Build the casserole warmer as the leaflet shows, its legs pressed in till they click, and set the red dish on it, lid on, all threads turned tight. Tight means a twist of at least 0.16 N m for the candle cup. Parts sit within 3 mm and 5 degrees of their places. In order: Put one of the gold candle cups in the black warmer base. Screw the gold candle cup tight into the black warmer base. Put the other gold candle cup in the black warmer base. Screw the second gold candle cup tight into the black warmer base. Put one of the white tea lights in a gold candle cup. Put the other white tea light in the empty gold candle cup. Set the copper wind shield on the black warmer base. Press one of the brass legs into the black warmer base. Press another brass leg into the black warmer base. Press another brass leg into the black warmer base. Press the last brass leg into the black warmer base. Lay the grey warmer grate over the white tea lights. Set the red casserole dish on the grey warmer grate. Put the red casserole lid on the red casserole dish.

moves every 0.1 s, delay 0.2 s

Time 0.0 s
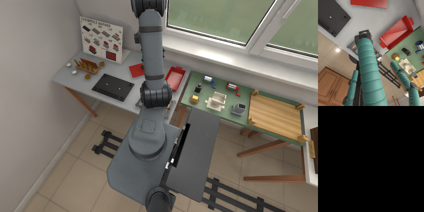C561 R485651409500600500539500592128e491547359 E433561

hold
B501500498
B503500493
B506500487
B509500480
B512500473
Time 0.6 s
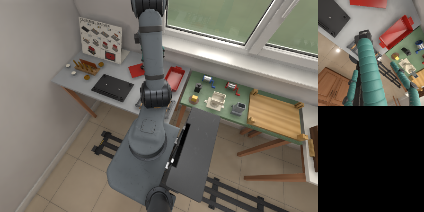C561 R485651409500600500539500592128e491547359 E433561

B515501466
B519502460
B522502454
B526503449
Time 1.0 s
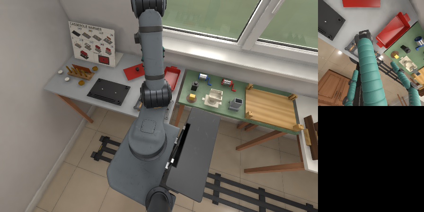C561 R485651409500600500539500592128e491547358 E433561

B529505444
B532507438
B534509434
B537511431
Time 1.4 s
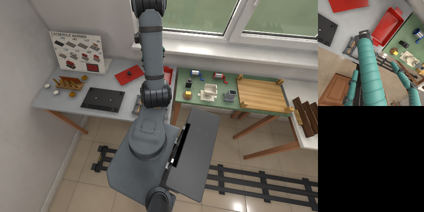C561 R485651409500600500539500592128e491547358 E433561

B539514427
B541518423
B542521421
B542524420
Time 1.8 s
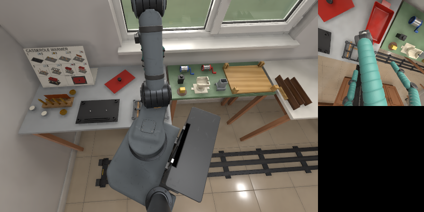C561 R485651409500600500539500592128e491547358 E433561

B542528418
B541531417
B539533417
B536536417
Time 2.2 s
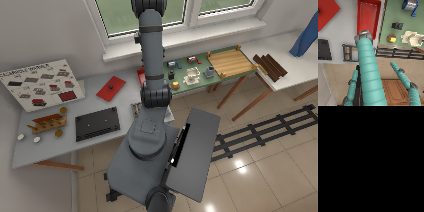C561 R485651409500600500539500592128e491547359 E433561

B533538418
B530538420
B527539421
B523538424
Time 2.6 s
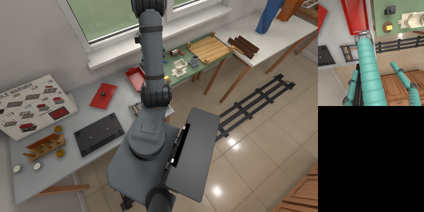C561 R485651409500600500539500592128e491547360 E433561

B520537427
B516536430
B512534435
B510531439
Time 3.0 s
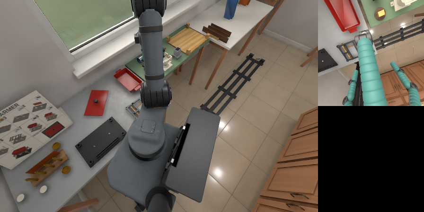C561 R485651409500600500539500592128e491547360 E433561

B508528444
B506526449
B504523454
B502519460
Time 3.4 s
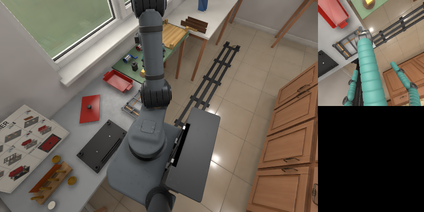C561 R485651409500600500539500592128e491547358 E433561

B502515467
B501512474
B500509480
B500506486
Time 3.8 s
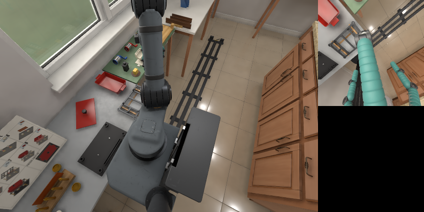C561 R485651409500600500539500592128e492547358 E433561

B500503493
hold
hold
hold
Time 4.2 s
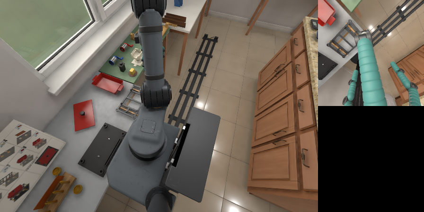C561 R485651409500600500539500592128e491547359 E433561

hold
hold
hold
Re500502498
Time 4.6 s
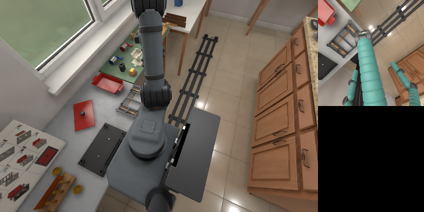C561 R485651409500600500539500592128e491547359 E433561

R500499500e500505497
Re501506496
Re501507496
Re500509496
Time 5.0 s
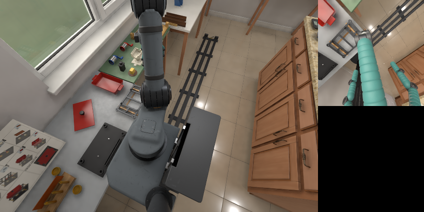C561 R485649409500600500539500592128e491546358 E433561

Re500511495
Re500512495
Re500514495
Re501515494
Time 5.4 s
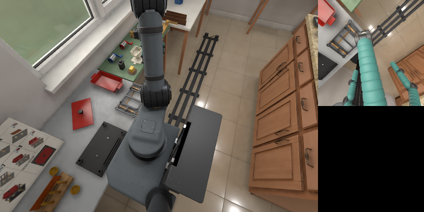C561 R485643409500600500539500592128e492545355 E433561

Re501517494
Re500518495
Re500519496
Re500519496
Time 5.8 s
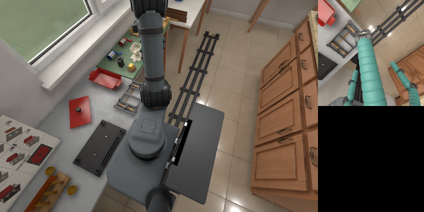C561 R485635409500600500539500592128e492544352 E433561

R500500500e500519497
Re500519498
Re499519498
Re499520499
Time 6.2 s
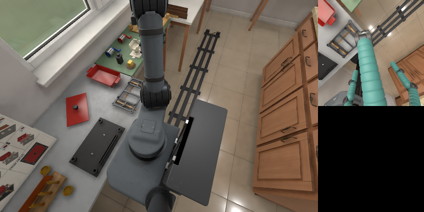C561 R485625409500600500539500592128e492543351 E433561

Re499520500
Re500520501
Re500520501
Re499521502
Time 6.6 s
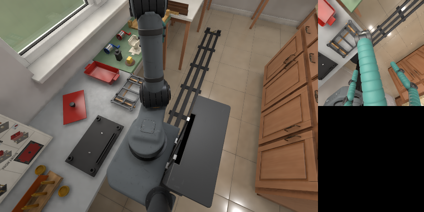C561 R485617409500600500539500592128e492542350 E433561

R500501500e498521503
Re499521504
Re499521504
R500501500e499518504
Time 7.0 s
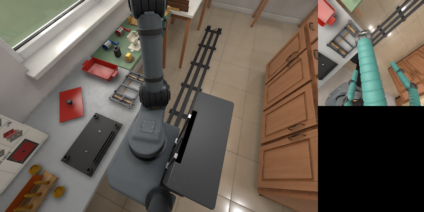C561 R485609409500600500539500592128e491542351 E433561

Re499514504
Re499511504
hold
Re499506502
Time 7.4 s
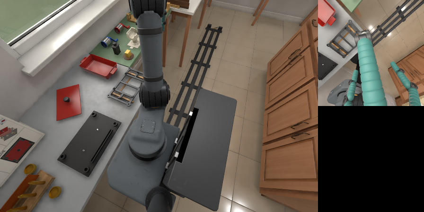C561 R485602409500600500539500592128e491544352 E433561

R500501500
hold
hold
hold
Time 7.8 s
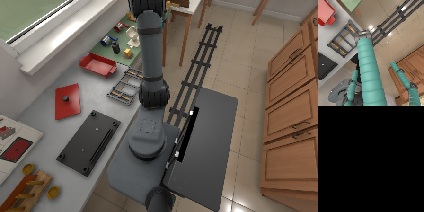C561 R485601409500600500539500592128e491544353 E433561

E502500
E516499
E543498
E576496
E608494
E630493
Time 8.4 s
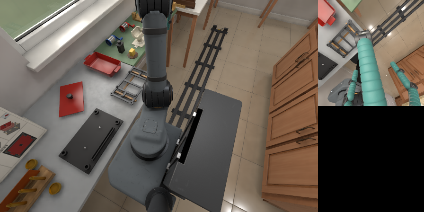C561 R503601409500600500548500587128e503544353 E439561

E641492
E639492
E624493
E598495
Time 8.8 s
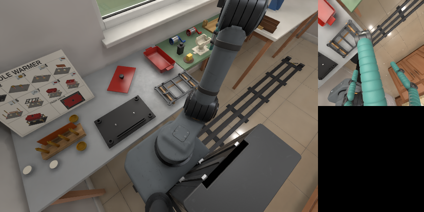C559 R595601380500600500587500549128e565545332 E471559

E563497
hold
hold
hold
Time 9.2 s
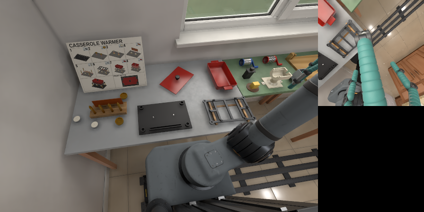C558 R644602331500600500599500512128e598545298 E493558

hold
hold
hold
R493500502500499500460
R483500505500499500460
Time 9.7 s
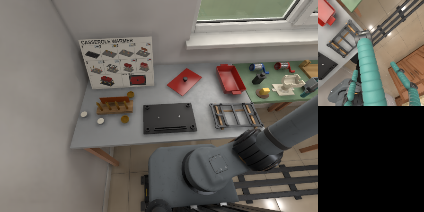C558 R648602325500600500600500507128e601545294 E496558

R469500509500498500460
R457500512500498500460
R450500514500498500460
R448499515500497501460
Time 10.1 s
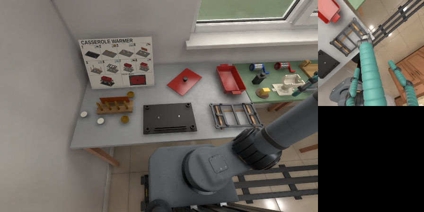C558 R635602328501600500600499510106e590542292 E496558

R447499515500497501467
R447500515500497501500
R447500515499497501500
R447500516499497501500
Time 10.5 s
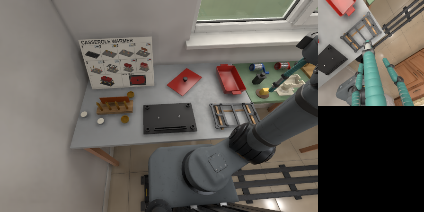C558 R612602335501600501599499514070e576539289 E496558

R447500516500497501500
R447500515500497501500
R447500514500497501500
R447500515500497501500
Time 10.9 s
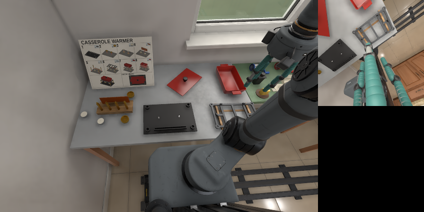C558 R592602341501600500598499518064e568539288 E496558

R447500516500497501500
R447501515499497501500
R447504515500497502500
R448508515500497502500
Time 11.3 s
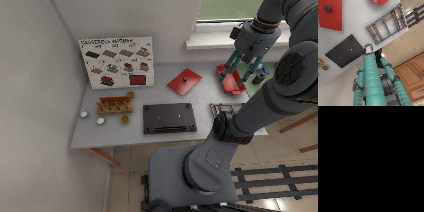C558 R565602348501600500597499523064e560539291 E496558

R450513514500497501500
R450518514500497501500
R452523514501497501500
R454526514501497501500
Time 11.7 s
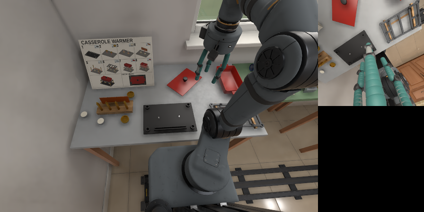C558 R545606354501600499596499526064e555539296 E496558

R455528513501497501500e484501520
R456528513501497501500
R456528513501497501500
R455529514501497501500
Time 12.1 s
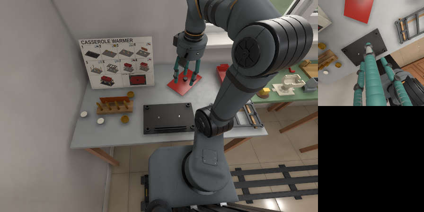C558 R525618360501600499595499531064e547539304 E496558

R455529514501497501500
R456529514501497501500
R456528514501497502500
R455528514501497502500
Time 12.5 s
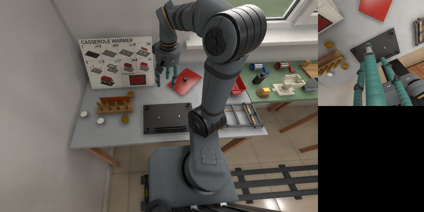C558 R505630365501600499594499535064e535540316 E496558

R456528515501497501500
R456529515501497501500
R456529515
R455528515502498501500
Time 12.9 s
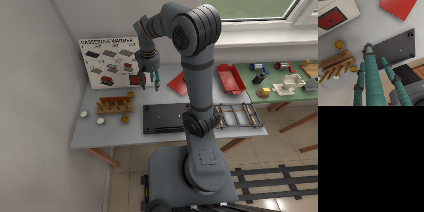C558 R483645372501600499592499540064e515546330 E496558

R455528515502497501500
R457528514501497502500
R463525513501497502500
R470521512
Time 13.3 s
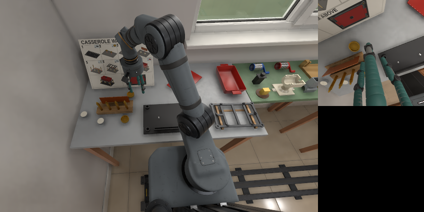C558 R463657377501600499590500543064e498557339 E496558

R481516508501499501500
R491512505501499501500
R499506504
hold
